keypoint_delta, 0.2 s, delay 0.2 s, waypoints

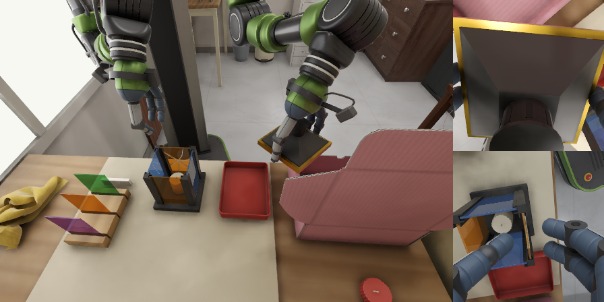R -184 322 387, 0 100 6, 13 -6 99, 26, tips 0 -22 146, 12 21 146, -12 21 146. L 134 348 338, -1 100 0, -77 0 -64, 107, tips 0 62 146, 12 -63 147, -12 -63 147. Base. Camera 547, -3 74 67, 100 4 0

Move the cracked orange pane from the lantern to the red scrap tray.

R531536497503501502499500503t500500500i500500500m500500500 L592499501531499491466499511t500481503i500517502m500517502 B500500500
